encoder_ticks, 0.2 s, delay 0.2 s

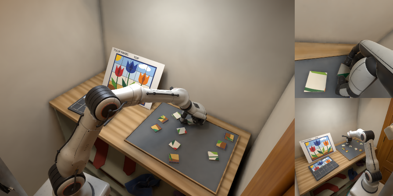R joints 31 26 89 -24 32 27, 678 -376 12, 10 7 -99, 61 -79 1, 25, tips 23 33 156, 24 96 157, 9 61 105, -14 57 94, -30 55 84. Torso joints 357. Base. Camera -213 -435 858, 73 28 -62, 39 -92 4
2405,2344,3066,1775,2415,2350,25,23,33,156,24,96,157,9,61,105,-14,57,94,-30,55,84,357,0,0,2048

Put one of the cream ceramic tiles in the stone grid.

2401,2326,3068,1780,2435,2333,9,24,39,154,25,91,155,9,61,97,-14,57,86,-30,57,79,357,0,0,2048
